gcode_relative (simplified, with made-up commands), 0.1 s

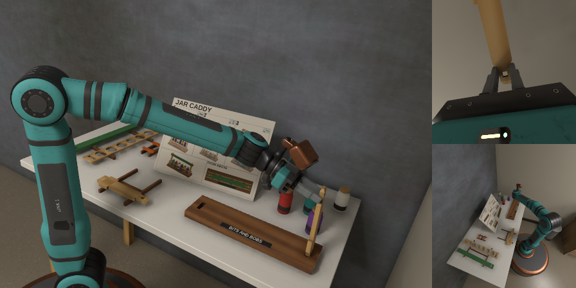R 403 -572 221, 5 -95 -30, 100 5 0, 23. Camera -427 -718 735, 78 45 -44, 54 -84 10

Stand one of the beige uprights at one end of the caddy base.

G91 G1 X0.2 Y-1.6 Z1.8 A0.6 B0.1 C0.0 S0.5
